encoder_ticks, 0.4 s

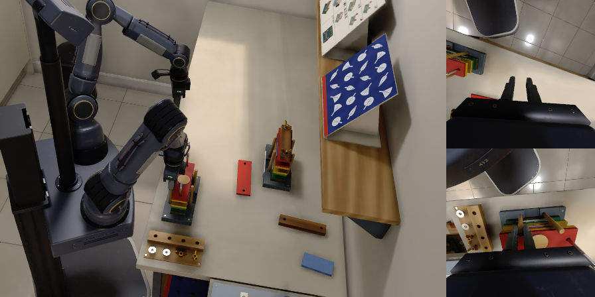R joints -21 30 3 130 -37 34 87, 313 -96 136, 0 0 -100, 49 87 0, 11. L joints 6 21 16 105 -29 62 10, 430 202 242, 0 0 -100, 26 96 0, 24. Torso joints 570. Base. Camera -122 -1137 1535, 35 59 -72, 91 -39 13
1808,2385,2087,3530,1624,2438,3042,11,2111,2285,2235,3246,1713,2750,2167,24,570,0,0,2048

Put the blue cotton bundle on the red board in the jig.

1809,2377,2092,3529,1632,2448,3035,24,2111,2286,2235,3246,1713,2749,2167,24,570,0,0,2048
